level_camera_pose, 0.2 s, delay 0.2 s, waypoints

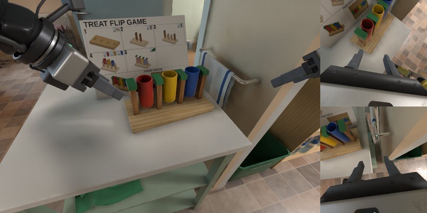R 315 183 304, -18 82 55, 95 0 31, 58. L -113 180 267, 44 80 40, 67 1 -75, 59. Base. Camera 378, 0 67 75, 100 0 0
R579546326482582555595500531058 L472545317544580540567501425059 B500500500

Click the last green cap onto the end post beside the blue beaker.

R579546326482582554595500532058 L470546315541582540570500428059
